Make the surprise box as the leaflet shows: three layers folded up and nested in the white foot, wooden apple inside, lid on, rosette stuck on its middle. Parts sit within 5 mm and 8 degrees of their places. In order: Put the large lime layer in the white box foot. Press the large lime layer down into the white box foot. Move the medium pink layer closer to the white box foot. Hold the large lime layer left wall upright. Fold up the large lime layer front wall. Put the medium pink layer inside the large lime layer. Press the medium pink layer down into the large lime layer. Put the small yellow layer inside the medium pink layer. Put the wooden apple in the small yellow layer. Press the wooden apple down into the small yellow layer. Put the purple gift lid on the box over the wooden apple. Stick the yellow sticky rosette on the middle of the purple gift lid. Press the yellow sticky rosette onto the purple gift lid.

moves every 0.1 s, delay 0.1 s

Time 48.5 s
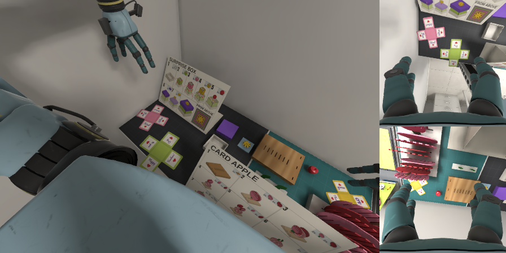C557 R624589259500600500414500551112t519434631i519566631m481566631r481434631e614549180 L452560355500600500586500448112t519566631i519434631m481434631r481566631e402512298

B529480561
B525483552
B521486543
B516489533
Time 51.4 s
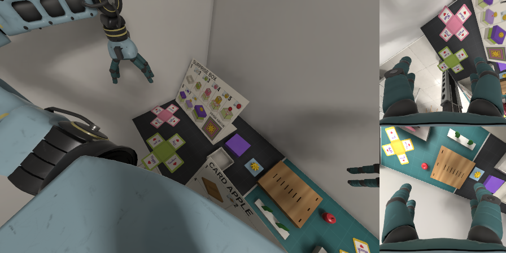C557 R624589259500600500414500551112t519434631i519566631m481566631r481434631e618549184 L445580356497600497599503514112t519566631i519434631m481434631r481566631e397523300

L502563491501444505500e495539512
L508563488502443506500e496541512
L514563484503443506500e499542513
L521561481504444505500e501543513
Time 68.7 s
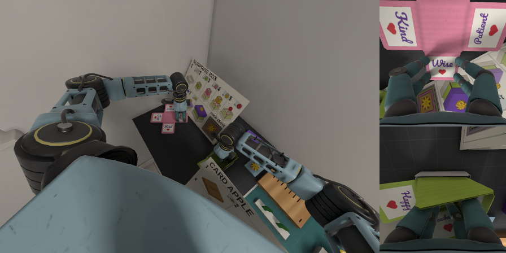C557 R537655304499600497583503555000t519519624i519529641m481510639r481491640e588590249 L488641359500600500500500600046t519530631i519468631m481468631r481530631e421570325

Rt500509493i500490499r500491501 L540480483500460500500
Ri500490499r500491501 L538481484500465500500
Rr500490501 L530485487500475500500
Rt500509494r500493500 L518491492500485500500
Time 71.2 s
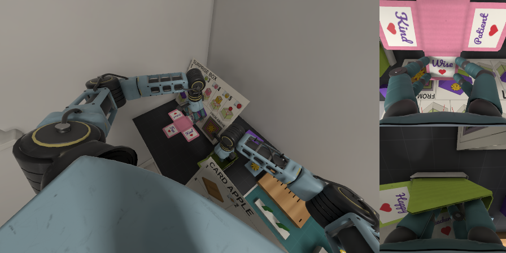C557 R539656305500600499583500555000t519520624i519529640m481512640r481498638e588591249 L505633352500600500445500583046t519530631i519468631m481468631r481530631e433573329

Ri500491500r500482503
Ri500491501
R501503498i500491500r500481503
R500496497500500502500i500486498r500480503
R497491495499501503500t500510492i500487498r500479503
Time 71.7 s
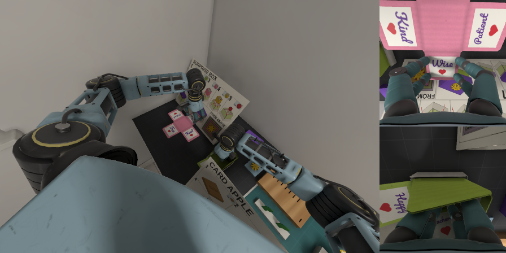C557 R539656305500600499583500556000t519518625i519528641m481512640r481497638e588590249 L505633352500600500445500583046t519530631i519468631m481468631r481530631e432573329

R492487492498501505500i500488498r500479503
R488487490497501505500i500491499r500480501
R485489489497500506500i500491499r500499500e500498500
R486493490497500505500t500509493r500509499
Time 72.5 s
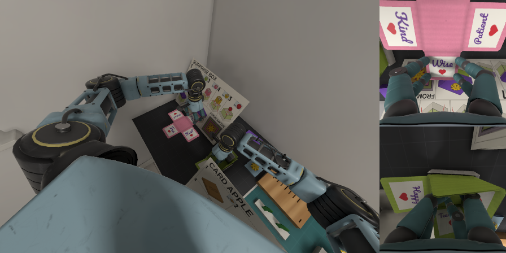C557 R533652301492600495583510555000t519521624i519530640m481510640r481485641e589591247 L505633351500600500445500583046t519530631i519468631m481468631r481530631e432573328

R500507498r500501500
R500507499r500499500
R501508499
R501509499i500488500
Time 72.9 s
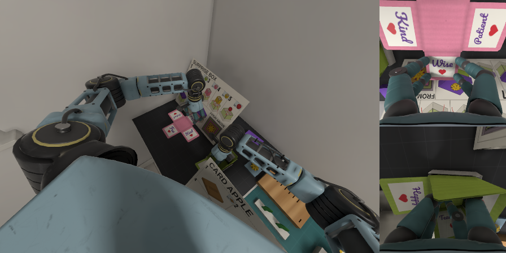C557 R532653301492599494583510555000t519522624i519531639m481510640r481489640e588591247 L505633351500600500445500583046t519530631i519468631m481468631r481530631e432573328

R501510499t500507494r500498500
R501511499
R502512499i500488499
R502513499r500497500
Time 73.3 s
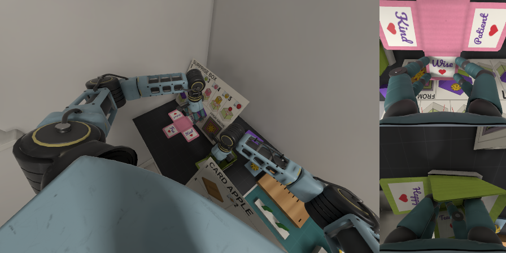C557 R533654301491599494583511555000t519522624i519532640m481510640r481490640e588591248 L505633352500600500445500583046t519530631i519468631m481468631r481530631e432573329

R503513500r500497500
hold
hold
R502514499t500507495r500501499
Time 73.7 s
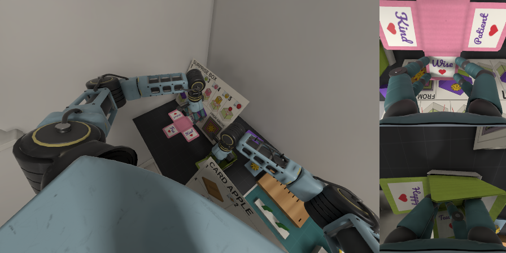C557 R533654302491599493583512555000t519522624i519531640m481510640r481488640e588591249 L505633352500600500445500583046t519530631i519468631m481468631r481530631e433573329

Ri500488498r500501499
Rr500499500
Ri500488499r500497501
Rt500506494r500503500
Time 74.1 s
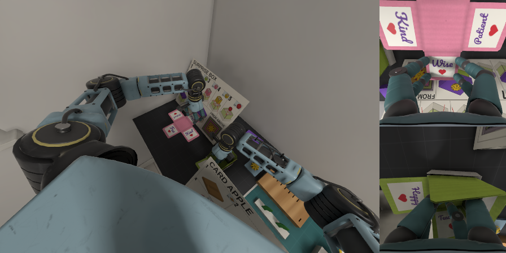C557 R533654302490599493583512555000t519523624i519531639m481510640r481487639e588591249 L505633352500600500445500583046t519530631i519468631m481468631r481530631e433573329

hold
R501512499r500504500
R503504499
R505494501r500504500
R507479502r500504499
R506463502
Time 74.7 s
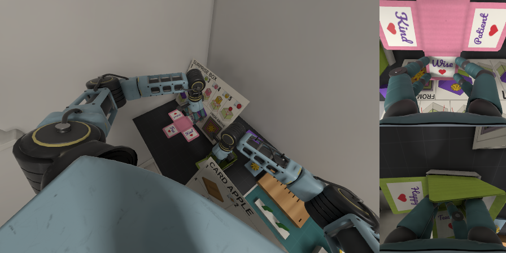C557 R534654302491599493583512554000t519522623i519531639m481510640r481488640e589591248 L505633352500600500445500583046t519530631i519468631m481468631r481530631e433573329

R506455501t500507495i500488499r500499500
R505456501501497500500e510482507
R505465502500487502500
R505475503501476504500
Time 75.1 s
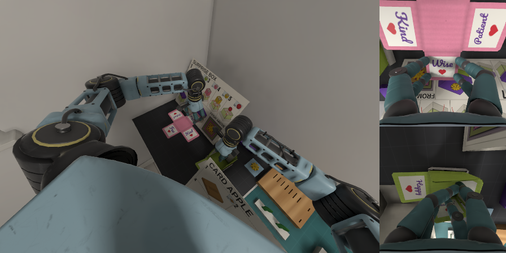C557 R535643302491599495583510555000t519522624i519531639m481510640r481491639e591587248 L505633351500600500445500583046t519530631i519468631m481468631r481530631e432573328

R503483504501467505500
R502488504502464506500t500506494
R501492506502462507500i500488500
R500495507503462507500
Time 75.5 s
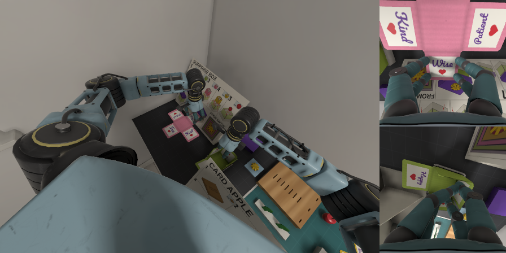C557 R536634304489599493562513578000t519522624i519531639m481510640r481490640e593583250 L505633351500600500445500583046t519530631i519468631m481468631r481530631e432573328

R500497508504462507500i500488499
R500497509504462508500
R499498509504462508500
R499498509505462508500t500507495
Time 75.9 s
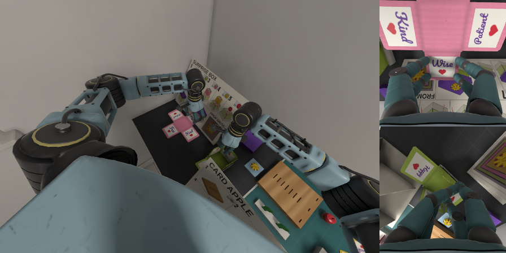C557 R536633306484598490523513596000t519522623i519531639m481510640r481490640e593581252 L505633351500600500445500583046t519530631i519468631m481468631r481530631e432573328

R499498509505462508500i500488499
R500498510506463508500
R499498511506463509500
R499498511506465508500
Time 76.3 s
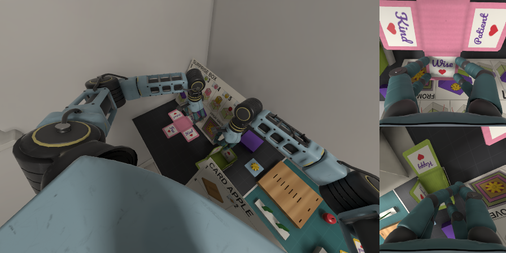C557 R536632310480597488480508598000t519522624i519531639m481510640r481490640e591579254 L505633351500600500445500583046t519530631i519468631m481468631r481530631e432573328

R499499508505475506500t500506494e495494507
R500499504503486503500i500488500
hold
Rt500507494i500488499
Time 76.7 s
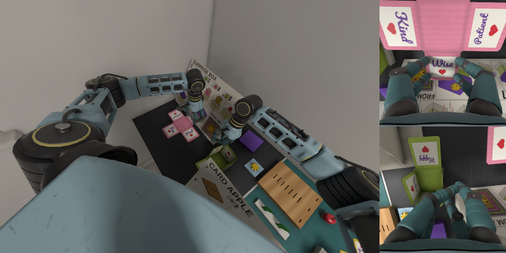C557 R535632313477596486450501587000t519522623i519531639m481510640r481490640e590578256 L505633351500600500445500583046t519530631i519468631m481468631r481530631e432573328

hold
hold
Rt500507495
hold
R501500497
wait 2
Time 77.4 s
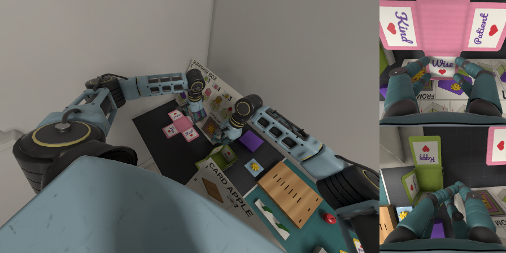C557 R535632313477596486449500586000t519522624i519531639m481510640r481490640e590578256 L505633351500600500445500583046t519530631i519468631m481468631r481530631e432573328

R500499498i500488498
hold
Ri500488499
hold
Rt500501499i500491500m500503500r500497500
Rt500485508i500504501m500517501r500483501
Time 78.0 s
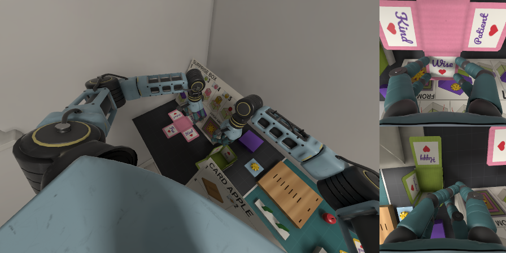C557 R535632313477596486449500586000t519523623i519532639m481510640r481490640e590578256 L505633351500600500445500583046t519530631i519468631m481468631r481530631e432573328

Rt500457516i500524497m500537498r500463498
Rt500430513i500538492m500548493r500452493
Rt500425498i500535490m500541490r500459490
Rt500449491i500521493m500525492r500475492
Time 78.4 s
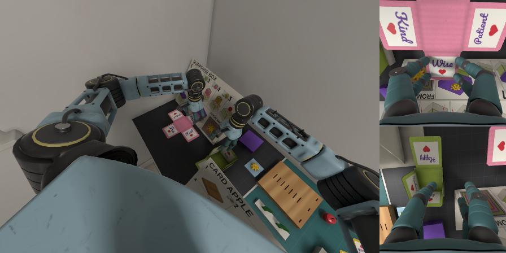C557 R535632313477596486449500586074t519467641i519557636m481548638r481452638e590578256 L505633351500600500445500583046t519530631i519468631m481468631r481530631e432573328

Ri500508496
Rt500493497i500501499
Ri500499500
R500501498t500506500i500493500m500496500r500504500
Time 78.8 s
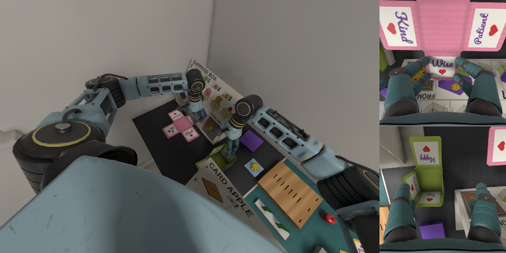C557 R535632313477596486449500586112t519431631i519570631m481565632r481435631e590578256 L505633351500600500445500583046t519530631i519468631m481468631r481530631e432573328

R499504498
R499507497r500504500
R498508497t500502499i500497499m500497499r500504499
R498508497t500503500i500496500m500497500r500504500
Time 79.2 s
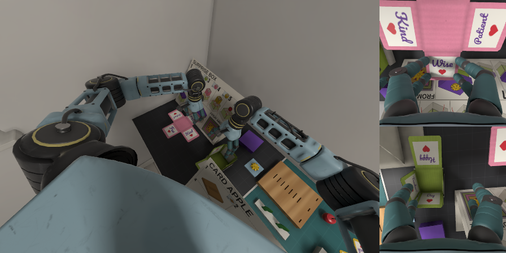C557 R535634312477596486449500586110t519437631i519563631m481561632r481439632e590578256 L505633351500600500445500583046t519530631i519468631m481468631r481530631e432573328

R498508497t500504500i500495500m500496500r500504500
R498508497t500504500i500495500m500496500r500505500
R499509497t500504500i500495500m500496500
R499509497t500504500i500495500m500496500r500504500
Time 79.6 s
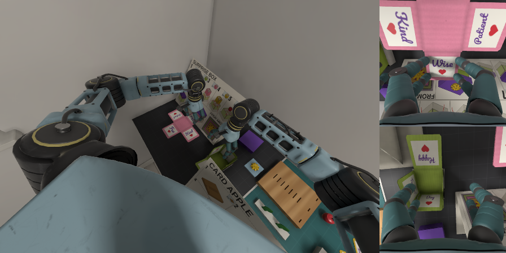C557 R534636312477596486449500586099t519442631i519557631m481557632r481445631e589580255 L505633351500600500445500583046t519530631i519468631m481468631r481530631e432573328

R499509497t500504500i500495500m500496500r500504500
R498508497t500504500i500495500m500496500r500504500
R498508497t500504500i500495500m500496500r500504500
R498508497t500504500i500495500m500496500r500504500
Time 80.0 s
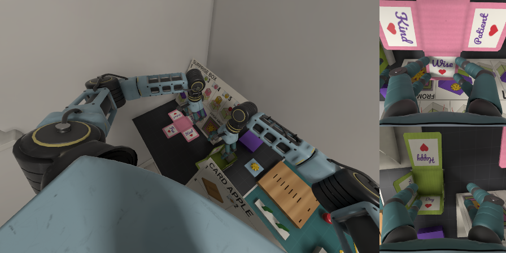C557 R534639312477596486449501586089t519447631i519552631m481552631r481449631e588581255 L505633351500600500445500583046t519530631i519468631m481468631r481530631e432573328

R498509497t500504500i500495500m500496500r500504500
R498509497t500504500i500495500m500496500r500504500
R498509497t500504500i500495500m500496500r500504500
R499508497t500504500i500495500m500496500r500504500
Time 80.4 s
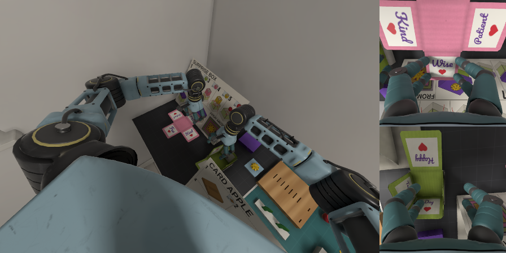C557 R533642311477596486449500586078t519452631i519546631m481548631r481453631e588582255 L505633351500600500445500583046t519530631i519468631m481468631r481530631e432573328

R499508497t500504500i500495500m500496500r500504500
R499508497t500504500i500495500m500496500r500505500
R498509497t500504500i500495500m500496500
R498509497t500504500i500495500m500496500r500505500
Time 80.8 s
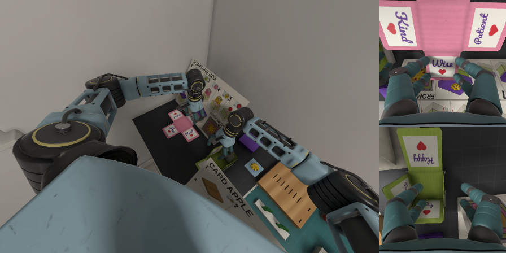C557 R533645311477596486449500586068t519457631i519541631m481543631r481458631e587583254 L505633351500600500445500583046t519530631i519468631m481468631r481530631e432573328

R498509497t500504500i500495500m500496500r500505500
R498507497t500505500i500495500m500496500r500505500
Rt500505500i500495500m500496500r500505500
Rt500505500i500495500m500496500r500505500
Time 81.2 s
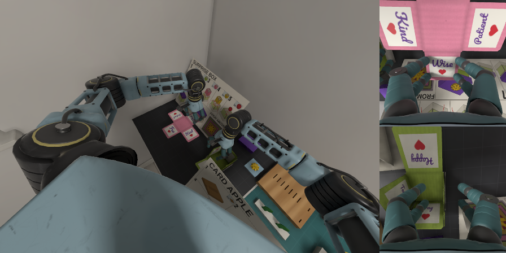C557 R532648310477596486449501586057t519462631i519535631m481539631r481463631e586585254 L505633351500600500445500583046t519530631i519468631m481468631r481530631e432573328

Rt500505500i500495500m500495500r500505500
Rt500505500i500495500m500495500r500505500
Rt500505500i500495500m500495500r500505500
Rt500505500i500495500m500495500r500505500
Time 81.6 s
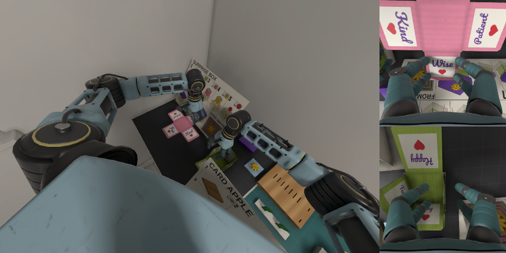C557 R532648310477596486449500586045t519468631i519530631m481534631r481469631e586585254 L505633351500600500445500583046t519530631i519468631m481468631r481530631e432573328

Rt500505500i500495500m500495500r500505500
Rt500506500i500495500m500494500r500506500
Rt500506500i500495500m500494500r500506500
Rt500506500i500495500m500494500r500506500
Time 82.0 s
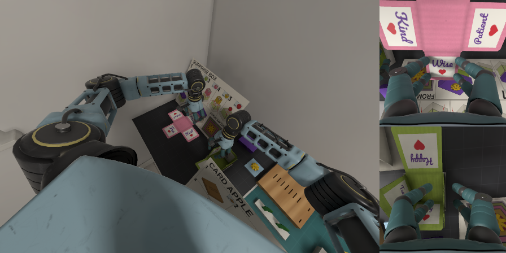C557 R532648310477596486449500586033t519475631i519524631m481528632r481475631e586585254 L505633351500600500445500583046t519530631i519468631m481468631r481530631e432573328

Rt500506500i500495500m500494500r500506500
Rt500506500i500495500m500494500r500506500
Rt500506500i500495500m500494500r500506500
Rt500506500i500495500m500494500r500506500
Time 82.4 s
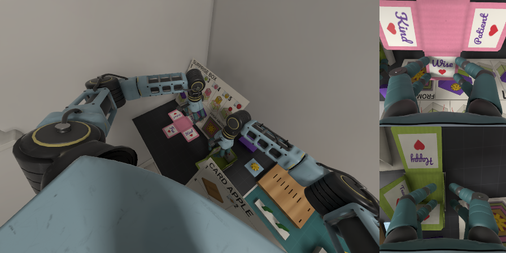C557 R532648310477596486449500586020t519482631i519518631m481521632r481482631e586585254 L505633351500600500445500583046t519530631i519468631m481468631r481530631e432573328

Rt500506500i500495500m500494500r500506500
Rt500506500i500495500m500494500r500506500
Rt500506500i500495500m500494500r500506500
Rt500506500i500495500m500494500r500506500
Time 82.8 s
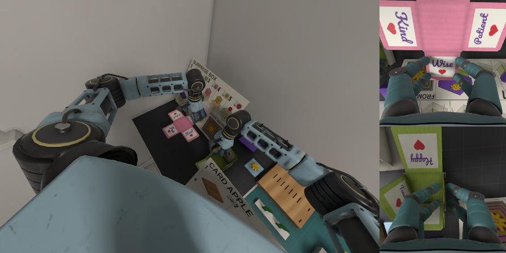C557 R532648310477596486449500586007t519490631i519513631m481514632r481489631e586585254 L505633351500600500445500583046t519530631i519468631m481468631r481530631e432573328

Rt500505500i500495500m500494500r500506500
R500499499501499499500i500495500m500494500r500505500
R499497498502499498500t500501500i500500499
R498496497503500495500t500512494i500484492m500484492r500516492
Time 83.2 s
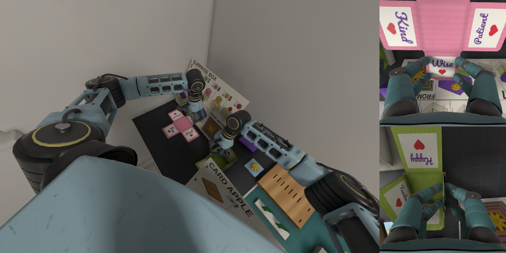C557 R532648310477596486449500586000t519494632i519509632m481509632r481494632e586585254 L505633351500600500445500583046t519530631i519468631m481468631r481530631e432573328

R498495497505500493500t500522486i500470480m500470479r500530479
R497494497506500491500t500528480i500461469m500461468r500538467
R497493497506500490500t500526482m500463470r500537468
R497494497506500490500i500462470
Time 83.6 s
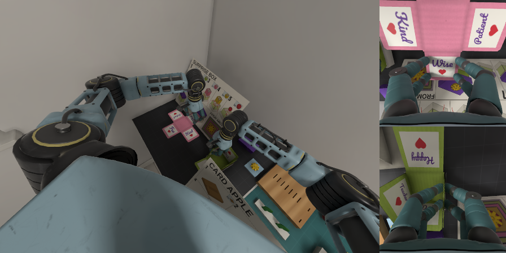C557 R531647310485599491449500586000t519497630i519508630m481507631r481496631e587584254 L505633351500600500445500583046t519530631i519468631m481468631r481530631e432573328

R499495498505500492500
R500497498504500494500
R501498499502500496500
hold
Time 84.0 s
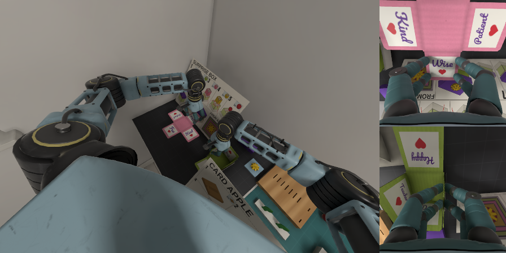C557 R531646309493600496449500586000t519497630i519508630m481507631r481496631e586583256 L505633351500600500445500583046t519530631i519468631m481468631r481530631e432573328

hold
hold
R499500497499500503500
R497501496497500505500
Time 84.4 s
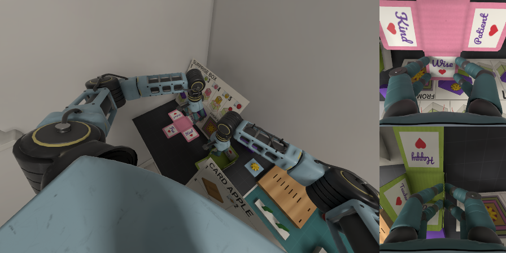C557 R531646310495600497449500586000t519497630i519508630m481507631r481496631e586582256 L505633351500600500445500583046t519530631i519468631m481468631r481530631e432573328

R496502496496500507500
R496503496496500508500
R496504497497500507500
R498504497497500505500
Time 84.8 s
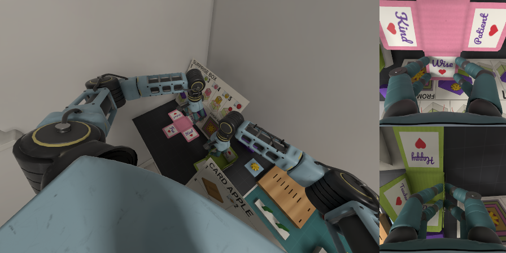C557 R529646309488599493449500586000t519497630i519508630m481507631r481496631e586583255 L505633351500600500445500583046t519530631i519468631m481468631r481530631e432573328

R500504498
R502503499
R504503501
R505502502
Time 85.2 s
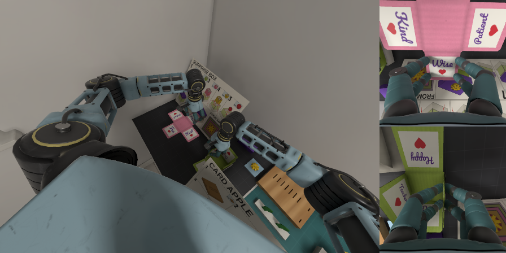C557 R529648308484598490449500586000t519497630i519508630m481507631r481496631e586585255 L505633351500600500445500583046t519530631i519468631m481468631r481530631e432573328

R506502502
R506501502
R506500502
R505499502
